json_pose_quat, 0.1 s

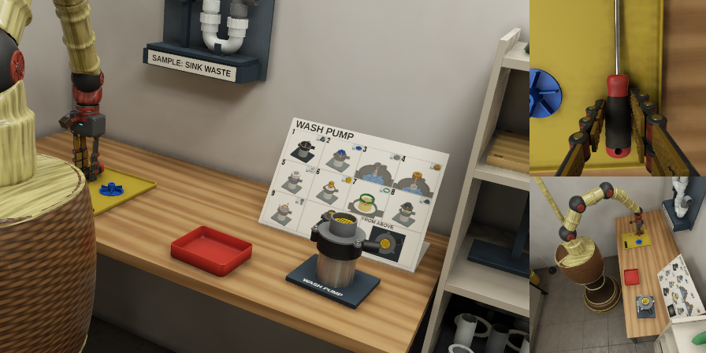R 635 272 27, -1 0 -100, 9 100 0, 31. Base. Camera -635 -738 666, 88 32 -36, 38 -92 11
{"arm": {"position": [0.635, 0.272, 0.027], "rotation": [0.004, -0.043, -0.999, 0.001], "gripper": 0.031}, "base": [0.000, 0.000, 0.000]}

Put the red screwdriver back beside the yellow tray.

{"arm": {"position": [0.634, 0.271, 0.026], "rotation": [0.002, -0.044, -0.999, 0.001], "gripper": 0.027}}
